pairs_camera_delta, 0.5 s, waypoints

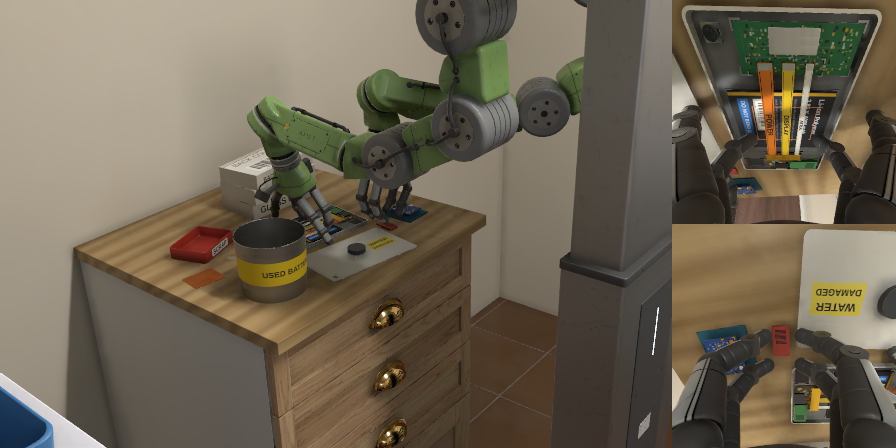R 101 -25 1724, 6 91 41, -75 31 -58, 22, tips 19 -19 147, 18 19 147, -18 20 146, -18 -19 146. L -58 -1 1736, 26 79 56, -64 -30 71, 126, tips 19 90 138, 18 -90 139, -18 -38 147, -18 43 148. Base. Camera 1628, -6 -91 -41

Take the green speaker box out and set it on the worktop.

R: position x=-46 y=-10 z=+34 rotation rx=+0.4 ry=+0.3 rz=-0.3 grip=-13 thumb thumb_x=+0 thumb_y=+10 thumb_z=-2 index index_x=+0 index_y=-12 index_z=-3 middle middle_x=+0 middle_y=-12 middle_z=-3 ring ring_x=+0 ring_y=+12 ring_z=-3 | L: position x=+5 y=+20 z=+7 rotation rx=-0.9 ry=-0.3 rz=+0.7 index index_x=+0 index_y=+0 index_z=+0 middle middle_x=+0 middle_y=+8 middle_z=+2 ring ring_x=+0 ring_y=+1 ring_z=+1 | base forward=+0 left=+0 turn_left=+0.0
